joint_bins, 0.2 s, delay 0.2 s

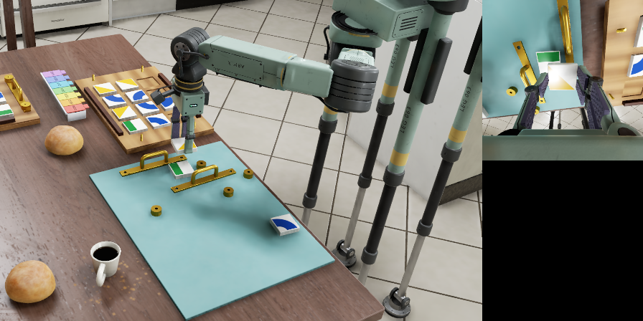R joints -50 108 88 117 73 84 -53, 650 -74 81, 0 0 -100, -22 -98 0, 49. Torso joints 573. Base. Camera 1369 1022 986, -51 -63 -59, -82 57 11

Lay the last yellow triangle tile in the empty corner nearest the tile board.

149 121 124 133 133 133 92 92 129 128 128 128
